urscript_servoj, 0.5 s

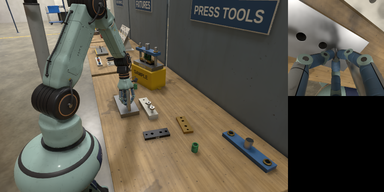R joints -45 29 118 -16 38 148, 304 263 59, 0 -17 -99, 0 -99 17, 8, tips 0 -12 146, 10 5 146, -12 6 146. Torso joints 319. Base. Camera 124 -617 608, 27 83 -50, 95 -32 -2
servoj([-0.7792, 0.4987, 2.0613, -0.2814, 0.6681, 2.5805])
rq_move(240)
set_thumb([0.000, -0.012, 0.146])
set_index([0.010, 0.005, 0.146])
set_middle([-0.012, 0.006, 0.146])
set_torso([0.319])
set_base([0.000, 0.000, 0.0000])

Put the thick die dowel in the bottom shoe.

servoj([-0.7789, 0.4986, 2.0616, -0.2814, 0.6666, 2.5807])
rq_move(206)
set_thumb([0.000, -0.022, 0.146])
set_index([0.018, 0.011, 0.147])
set_middle([-0.019, 0.011, 0.147])
set_base([0.000, 0.000, 0.0002])
